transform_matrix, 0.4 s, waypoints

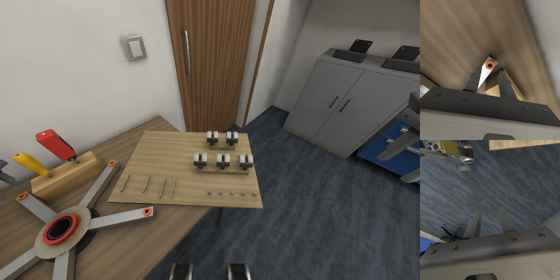R 271 -359 302, 0 0 -100, 99 11 0, 37. L 316 652 90, 0 0 -100, 100 -5 0, 37. Base. Head 0 46. Camera 121 0 526, 69 0 -72, 0 -100 0
right matrix: -0.112 0.994 0.001 0.271 0.994 0.112 0.000 -0.359 0.000 0.000 -1.000 0.302; gripper: 0.037
left matrix: 0.054 0.999 0.001 0.316 0.999 -0.054 0.000 0.652 0.000 0.001 -1.000 0.090; gripper: 0.037
base: 0.000 0.000 0.000
head: 0.001 0.803

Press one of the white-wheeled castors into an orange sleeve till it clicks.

right matrix: -0.111 0.994 0.002 0.271 0.994 0.111 0.001 -0.359 0.001 0.002 -1.000 0.302
left matrix: 0.159 0.987 -0.003 0.309 0.987 -0.159 -0.003 0.603 -0.004 -0.002 -1.000 0.159
